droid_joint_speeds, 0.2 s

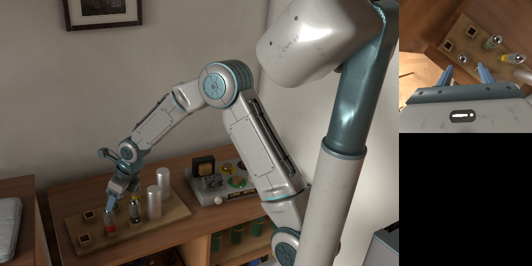R joints -11 37 17 105 -10 20 -12, 580 253 153, 26 23 -94, 68 -74 1, 60. Torso joints 495. Base. Camera -322 501 921, 74 -45 -50, -50 -87 3

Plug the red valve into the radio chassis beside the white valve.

[-0.10, 0.06, -0.05, -0.05, -0.02, -0.02, 0.07, 0.46, 0.000, 0.000, 0.000, 0.00]
